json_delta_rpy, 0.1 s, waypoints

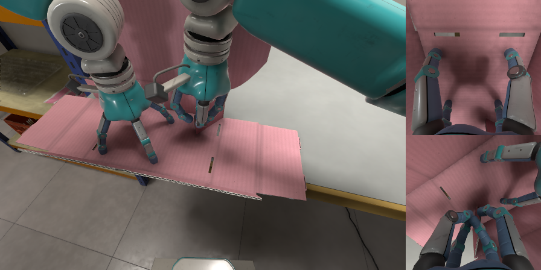R 395 14 843, 2 9 -100, 100 6 2, 0, tips 0 -10 123, 18 0 122, 0 -1 117, -8 0 126. L 397 141 792, 0 -1 -100, 83 56 0, 126, tips 0 74 122, 74 0 122, 0 -73 123, -73 0 123. Base. Head 1 51. Camera 151 2 1095, 63 2 -78, 2 -100 0

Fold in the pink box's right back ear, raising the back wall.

{"right": {"position": {"x": 1.0, "y": -1.7, "z": -3.8}, "rotation": {"roll": -0.2, "pitch": 0.5, "yaw": 0.0}, "thumb": {"thumb_x": 0.0, "thumb_y": 3.2, "thumb_z": -0.9}, "index": {"index_x": -0.1, "index_y": 0.0, "index_z": -0.6}, "middle": {"middle_x": 0.0, "middle_y": 4.0, "middle_z": 2.9}, "ring": {"ring_x": 10.8, "ring_y": 0.0, "ring_z": -6.0}}, "left": {"position": {"x": -1.3, "y": 1.5, "z": -7.6}, "rotation": {"roll": -0.3, "pitch": 0.5, "yaw": -0.1}, "thumb": {"thumb_x": 0.0, "thumb_y": -3.0, "thumb_z": 1.1}, "index": {"index_x": -2.1, "index_y": 0.0, "index_z": 0.5}, "middle": {"middle_x": 0.0, "middle_y": 0.7, "middle_z": 0.4}, "ring": {"ring_x": -0.3, "ring_y": 0.0, "ring_z": -0.5}}, "base": {"forward": -0.2, "left": 0.0, "turn_left": 0.0}, "head": {"pan": -0.1, "tilt": -0.5}}
